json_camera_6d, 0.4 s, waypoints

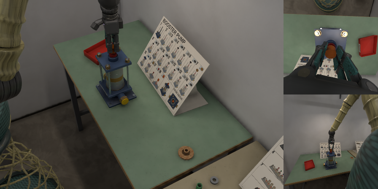R -129 -212 1361, -1 70 71, -24 -70 68, 29. Base. Camera 1112, 0 -70 -71
{"arm": {"position": [-0.129, -0.212, 1.361], "rotation": [-0.972, 0.162, -0.172, -0.236, -0.696, 0.678], "gripper": 0.029}, "base": [0.000, 0.000, 0.000]}

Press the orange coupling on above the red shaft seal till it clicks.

{"arm": {"position": [-0.129, -0.198, 1.375], "rotation": [-0.972, 0.157, -0.176, -0.235, -0.693, 0.681], "gripper": 0.020}, "base": [0.000, 0.000, 0.000]}
